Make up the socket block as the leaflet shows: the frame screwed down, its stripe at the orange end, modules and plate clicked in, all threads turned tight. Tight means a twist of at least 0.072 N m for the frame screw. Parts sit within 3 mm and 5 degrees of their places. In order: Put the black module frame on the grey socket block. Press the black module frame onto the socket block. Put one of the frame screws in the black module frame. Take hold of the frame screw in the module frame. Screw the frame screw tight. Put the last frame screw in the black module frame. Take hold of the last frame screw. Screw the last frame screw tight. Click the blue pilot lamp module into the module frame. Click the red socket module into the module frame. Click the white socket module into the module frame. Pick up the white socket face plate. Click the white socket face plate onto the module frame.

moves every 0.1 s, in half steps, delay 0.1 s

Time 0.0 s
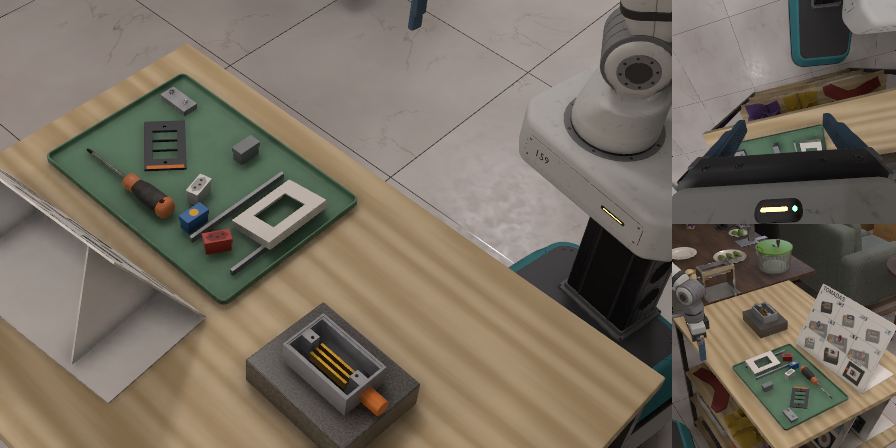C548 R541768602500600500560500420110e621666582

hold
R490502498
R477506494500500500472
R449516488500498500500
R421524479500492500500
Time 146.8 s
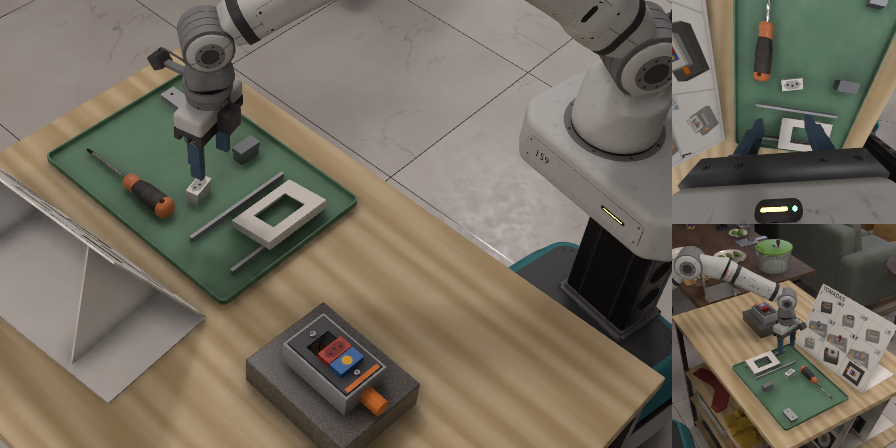C548 R473800546501600499548500587058e557705562

R486550525
R493546511500498500500
R499536504
R500526502
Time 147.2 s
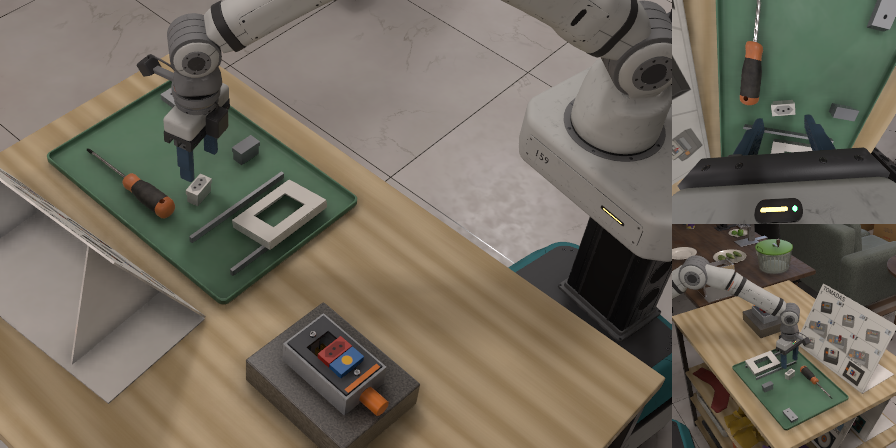C548 R469810553500600500546500589058e552712565

R500516500
R500512500
hold
R500502500
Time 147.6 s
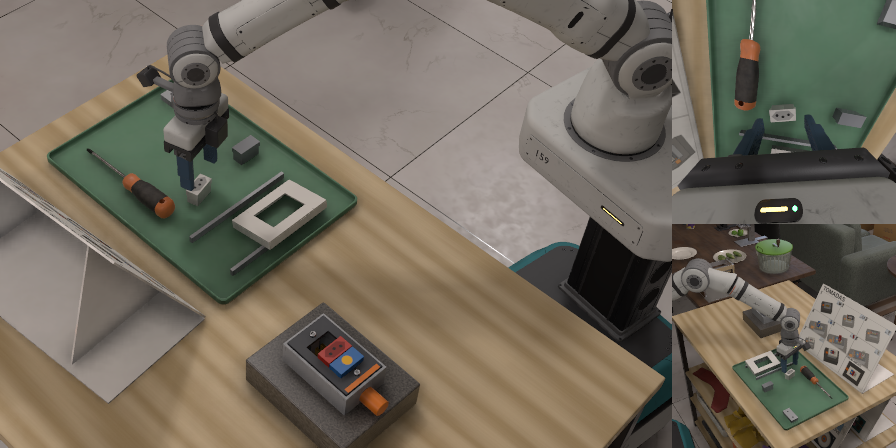C548 R469815553500600500546500589058e551714565

hold
R500500500
hold
hold
R500512498500502500500
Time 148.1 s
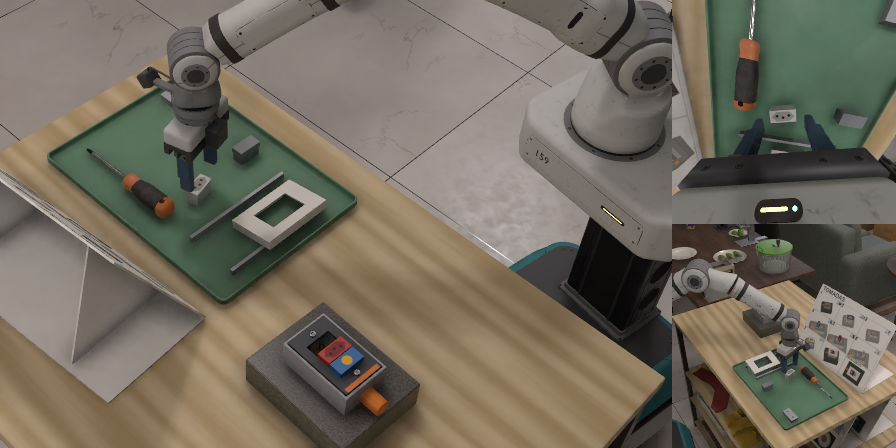C548 R469815553500600500546500589058e551714565

R500524498
R500528500
R500524500500502502500
R500518500
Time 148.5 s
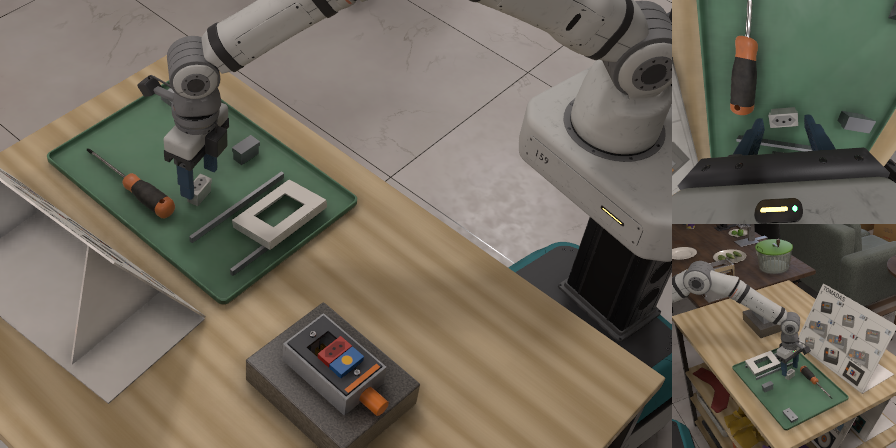C548 R469820553500600500547500588058e550716565

R500512500500500500500
hold
hold
R500500500500500500460
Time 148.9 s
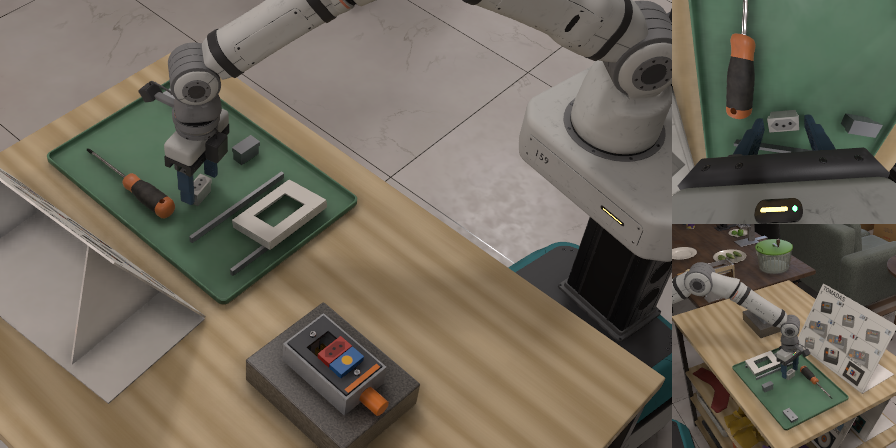C548 R469822553500600500548500588058e549718565

R500500500500500500460
R500500500500500500460
R500498500500500500460
R500498500500500500460
